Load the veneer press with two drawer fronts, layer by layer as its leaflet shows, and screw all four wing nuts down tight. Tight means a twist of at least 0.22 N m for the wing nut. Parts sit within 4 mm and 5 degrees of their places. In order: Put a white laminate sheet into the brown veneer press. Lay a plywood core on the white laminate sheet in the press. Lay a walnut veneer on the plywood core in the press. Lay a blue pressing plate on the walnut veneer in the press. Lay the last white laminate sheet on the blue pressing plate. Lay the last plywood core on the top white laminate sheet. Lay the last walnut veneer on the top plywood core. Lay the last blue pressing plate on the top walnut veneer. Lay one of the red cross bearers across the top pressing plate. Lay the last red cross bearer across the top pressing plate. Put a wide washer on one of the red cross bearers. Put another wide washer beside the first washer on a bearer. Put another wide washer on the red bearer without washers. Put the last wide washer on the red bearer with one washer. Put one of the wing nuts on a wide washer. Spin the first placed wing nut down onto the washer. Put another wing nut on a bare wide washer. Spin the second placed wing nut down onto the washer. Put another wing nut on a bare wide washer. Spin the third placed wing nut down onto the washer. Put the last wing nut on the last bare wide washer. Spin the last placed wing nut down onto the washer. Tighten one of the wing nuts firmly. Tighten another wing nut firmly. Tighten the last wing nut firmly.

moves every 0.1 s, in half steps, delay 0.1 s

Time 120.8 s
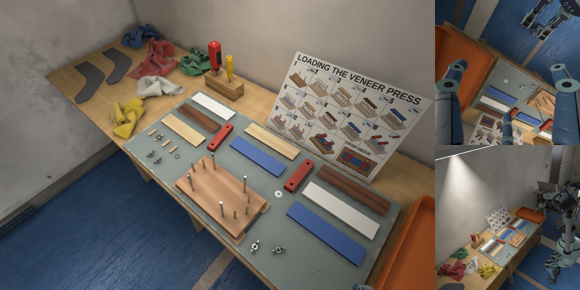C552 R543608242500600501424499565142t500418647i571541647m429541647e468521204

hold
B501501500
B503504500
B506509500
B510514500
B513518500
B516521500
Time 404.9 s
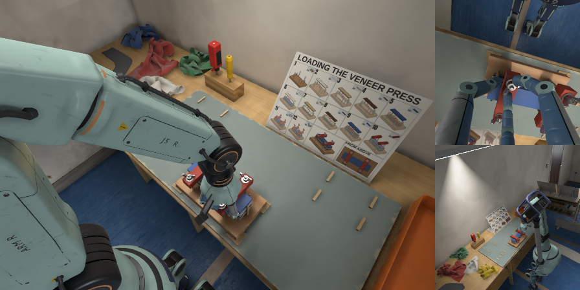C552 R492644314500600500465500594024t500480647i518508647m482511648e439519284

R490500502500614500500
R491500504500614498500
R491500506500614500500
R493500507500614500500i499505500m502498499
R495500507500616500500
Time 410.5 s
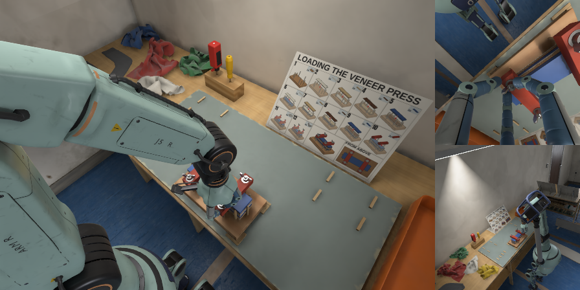C552 R490644315500600500541500591024t500480647i517510646m483510647e439519284

R498500502500540500500
R498500502500542500500
R496500503500542500500
R498500502500542500500i499503501
R498500502500542500500m502497499
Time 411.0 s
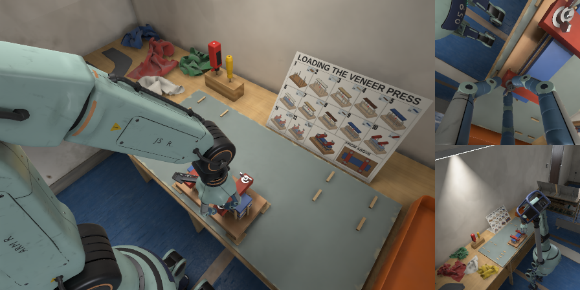C552 R490644315500600500570500571025t500480647i518507646m482512647e439519283

R498500502500542500500i499505501
R498500502500540500500i499506501m502495499
R498500502500540500500m502494498
R499502504500542500500i498507500m502493498
R499502504500540500500i498508501m503492498
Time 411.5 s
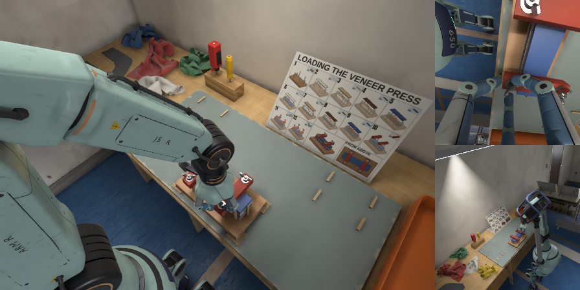C552 R489644316500600500592500540026t500480647i519506647m482514647e438519283

R500500502500530500500i498509501
R500500500500520500500i498509501m503491498
R500500500500516500500i497510500
R500500502500514500500i497510500m504490497
R500500502500514500500i497510500
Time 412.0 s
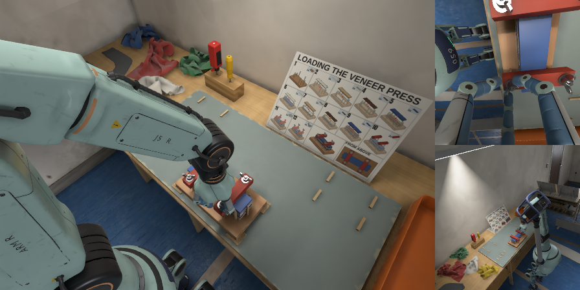C552 R489644317500600500599500516025t500480647i518508647m482513647e439519284

R500500500500514500500m504490497
R500500500500514500500i498509500
R500500500500516500500m505491497
R500500500500516500500
R500500500500514500500i497506500m505491496
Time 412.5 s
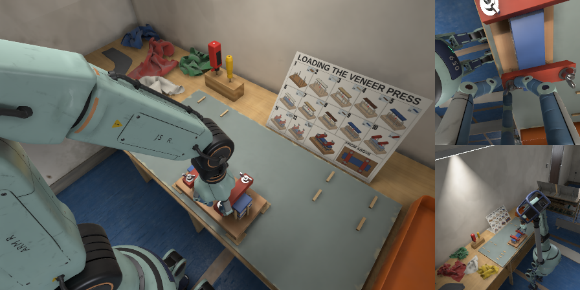C552 R489644317500600500600500502026t500480647i518512647m482511647e439519284

R498500502500514500500i497505500
R498500502500516500500
R500500502500526500500i497504500
R500500502500538500500
R500500502500542500500i496504500m506490496
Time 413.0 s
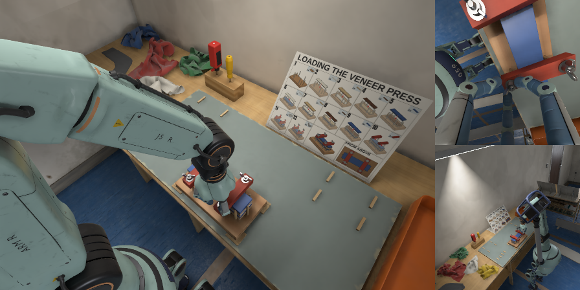C552 R489645317500600500599500484026t500480647i518511647m482511647e439519284

R498500502500540500500
R498500502500532500500
R498500502500522500500
R500500502500516500500i495504499m506489496
R500500500500514500500
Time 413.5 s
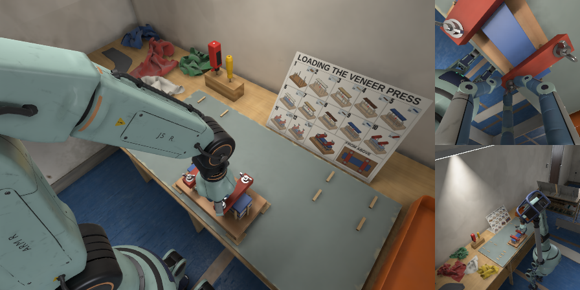C552 R489644318500600500590500457026t500480647i519510647m482511647e440519284

R498500500500514500500i494505499
R498500500500514500500
R500500500500514500500m507488495
R500500500500516500500i493506498
R498500502500516500500
